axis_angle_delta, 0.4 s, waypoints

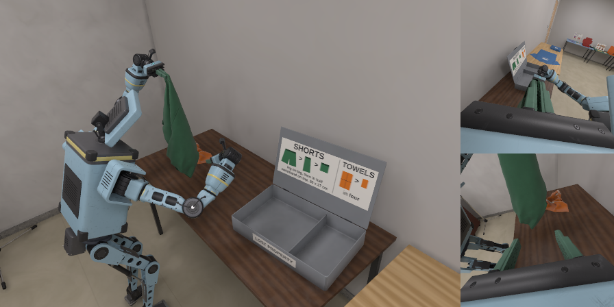R 529 -314 335, 8 87 -48, 100 -9 1, 70. L 526 25 732, 14 -94 -31, -99 -15 1, 4. Base. Camera -305 -1513 1267, 53 66 -53, 74 -66 -9

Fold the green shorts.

right position: 0.0 0.0 0.0
left position: 0.0 0.0 0.1; rotation: -0.94 -0.34 0.09 0.2; gripper: 0.6
